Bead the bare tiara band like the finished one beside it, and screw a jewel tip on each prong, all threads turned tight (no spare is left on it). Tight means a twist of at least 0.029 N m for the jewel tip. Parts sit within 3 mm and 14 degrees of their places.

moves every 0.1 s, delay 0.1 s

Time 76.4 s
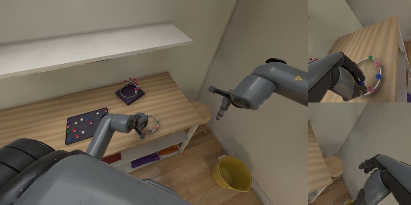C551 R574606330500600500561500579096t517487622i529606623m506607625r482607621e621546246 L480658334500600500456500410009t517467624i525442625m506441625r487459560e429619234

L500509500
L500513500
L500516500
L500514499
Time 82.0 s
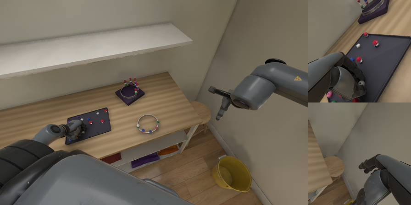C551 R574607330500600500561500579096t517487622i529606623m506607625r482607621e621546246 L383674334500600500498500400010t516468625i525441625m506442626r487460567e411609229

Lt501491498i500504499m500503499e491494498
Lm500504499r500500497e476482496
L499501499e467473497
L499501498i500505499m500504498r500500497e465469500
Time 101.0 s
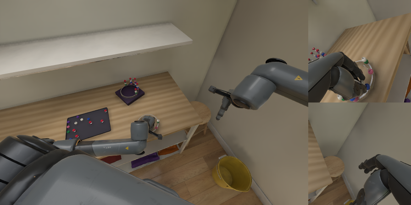C551 R574606330500600500561500579096t517487622i529606623m506607625r482607621e621546246 L491665333500600499481499402008t517466624i525440625m506442625r487459560e401603280

L500505500
hold
hold
Lt501495499i500503499m500502499
Lt500499500i500501500m500501500
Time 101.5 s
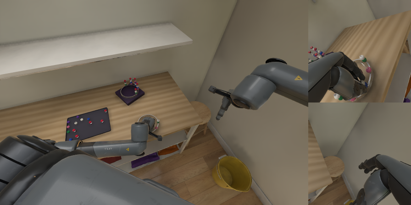C551 R574606330500600500561500579096t517487622i529606623m506607625r482607621e621546246 L491667333500600499481500402008t517466624i525440625m506442625r487459560e401604279

Lt500501500i500499500m500499500
L500499500t500501500i500498500m500498500
L500493500t500502500i500498500m500498500e499496504
L500484500t500503500i500497500m500497500e497494505
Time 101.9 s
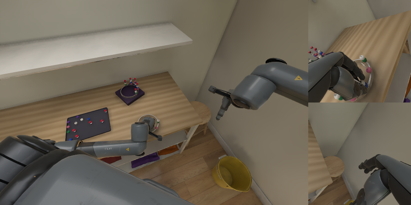C551 R574606330500600500561500579096t517487622i529606623m506607625r482607621e621546246 L491666333500600499481499402012t517468624i525439625m506440625r487459560e401604279

L500472501t500506500i501494500m500494500r500500502e496493506
L496464501t500505499i500496499r500501504e493490506
L479472504t500503499r500501505
L460487509r500501504
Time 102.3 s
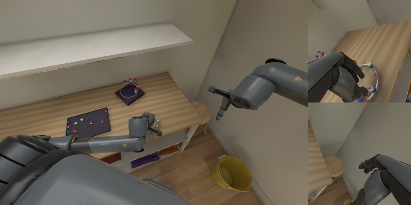C551 R574606330500600500561500579096t517487622i529606623m506607625r482607621e621546246 L489654334501600500481500402022t517473624i525434625m506435625r487460562e399601282

L446499512r500500503
L438506513e465449485
L435508514500499501500e470445487
L435508514r500500501e478447488
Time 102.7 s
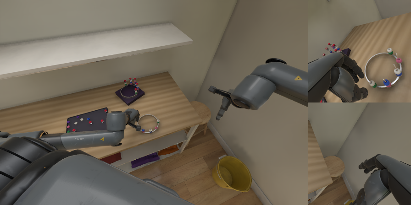C551 R574606330500600500561500579096t517487622i529606623m506607625r482607621e621546246 L465653339500600500481500402023t517473623i525434624m506434625r487460566e384582276

L435508514e484451488
L436509514e490459490
L435509514500500500500e494468490
L435508514
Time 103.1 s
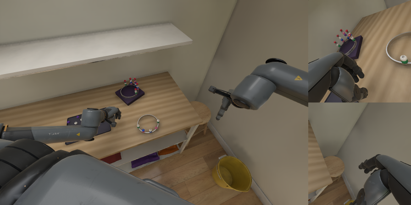C551 R574606330500600500561500579096t517487622i529606623m506607625r482607621e621546246 L436657346500600500481500402023t517473623i525434624m506434625r487460567e376561272

L435508513
L436508513
L436509513
L437509514
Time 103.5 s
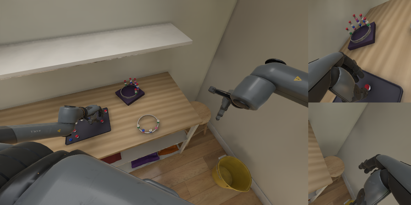C551 R574607330500600500561500579096t517487622i529606623m506607625r482607621e621546246 L408660352500600500481500402023t517473623i525434624m506434625r487460567e375554266

L442508513500500501500
L451509511
L470512507
L487513503
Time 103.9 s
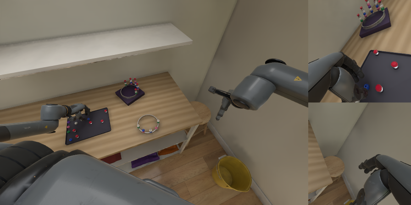C551 R574607330500600500561500579096t517487622i529606623m506607625r482607621e621546246 L384664357500600500481500402023t517473623i525434624m506434625r487460567e375556267

L497508500
hold
hold
L500500500
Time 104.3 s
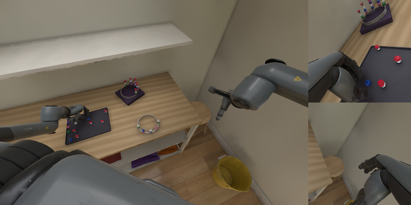C551 R574607330500600500561500579096t517487622i529606623m506607625r482607621e621546246 L382667357500600500481500402023t517473623i525434624m506434625r487460567e376560268

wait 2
Le500503498
L500500500499500500500e500507498
L500501499e500508497
Le501509493
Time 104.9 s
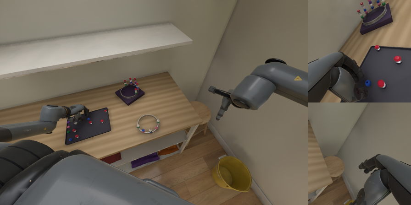C551 R574606330500600500561500579096t517487622i529606623m506607625r482607621e621546246 L382666358500600500481500402023t517473623i525434624m506434625r487460567e376561268

Le501510492
Le501512492
Le502515490
Le503517488
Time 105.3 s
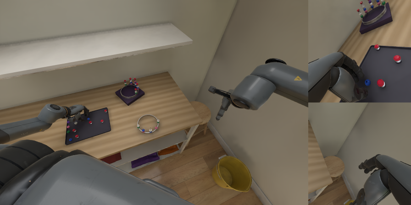C551 R574606330500600500561500579096t517487622i529606623m506607625r482607621e621546246 L382666358500600500481500402023t517473623i525434624m506434625r487460567e376566265

Le504519488
Le505521488
L501500501e507524487
Le510528487
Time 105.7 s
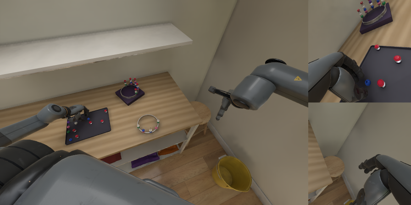C551 R574606330500600500561500579096t517487622i529606623m506607625r482607621e621546246 L382667357500600500481500402023t517473623i525434624m506434625r487460567e378574259

L501500501e513529487
Le517533488
L500500501e521535490
L500500501e524535492
